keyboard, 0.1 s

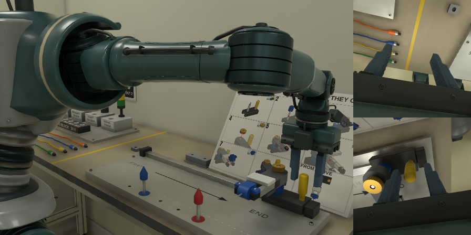R 289 305 694, -1 100 0, 72 0 -70, 41. L -292 205 1193, 0 100 1, 71 1 -70, 68. Base. Camera 388, 0 23 97, 100 0 0

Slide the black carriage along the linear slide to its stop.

-
